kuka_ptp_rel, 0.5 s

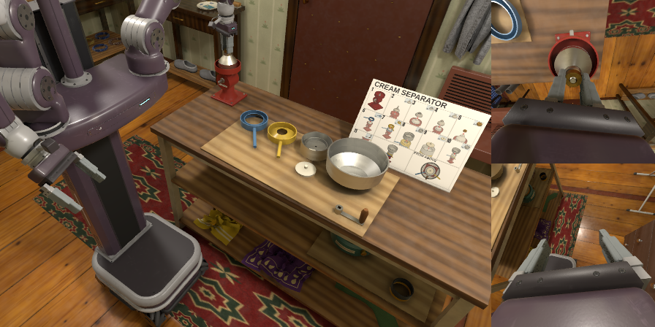R joints 58 -13 57 138 104 43 -4, 268 -252 310, 64 24 -73, 35 -94 0, 94. L joints 98 54 14 62 1 50 -25, -7 694 257, 1 1 -100, -96 29 0, 29. Torso joints 829. Base. Camera 900 -514 933, -41 61 -68, 83 56 1

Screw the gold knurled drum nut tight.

L: PTP_REL {A1 -0.02, A2 -0.40, A3 0.53, A4 0.05, A5 -0.09, A6 -0.45, A7 -59.69}
L: GRIP(0.4)
